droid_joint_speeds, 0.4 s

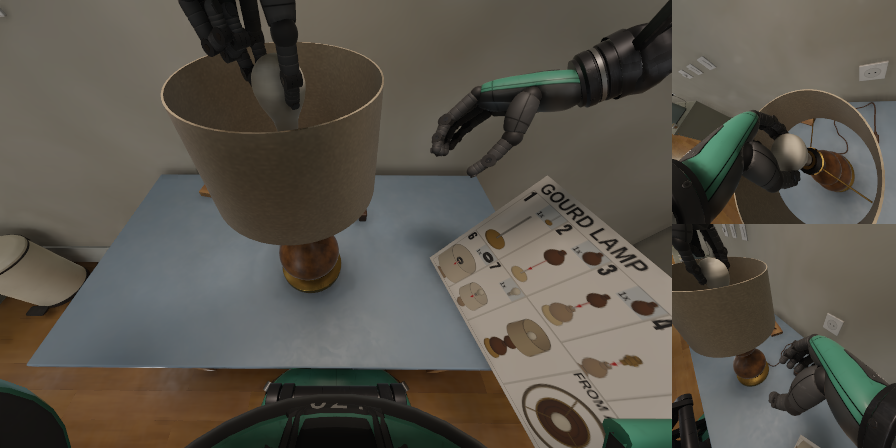R joints 96 80 -75 116 126 -62 9, 418 -177 347, -34 47 -81, 82 57 -1, 47, tips 15 16 124, 21 78 125, 4 78 125, -13 78 122, -27 80 110. L joints 154 29 -107 112 106 -97 113, 414 69 445, 0 -7 -100, -77 -64 4, 50, tips 15 -13 124, 24 -78 125, 7 -76 125, -10 -43 56, -22 -42 51. Torso joints 229. Base. Head 0 45. Camera 141 0 550, 60 0 -80, 0 -100 0

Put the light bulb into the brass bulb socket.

[0.00, 0.00, 0.00, 0.00, 0.00, 0.00, 0.00, 0.51, 0.000, 0.000, 0.000, 0.000, 0.000, 0.000, 0.000, 0.000, 0.000, 0.000, 0.000, 0.000, 0.000, 0.000, 0.000, -0.03, -0.01, -0.02, 0.03, -0.02, 0.01, 0.02, 0.64, 0.000, 0.000, 0.000, 0.000, 0.000, 0.000, 0.000, 0.000, 0.000, 0.000, 0.000, 0.000, 0.000, 0.000, 0.000, 0.000, 0.000, 0.000, 0.000, 0.00, 0.00]
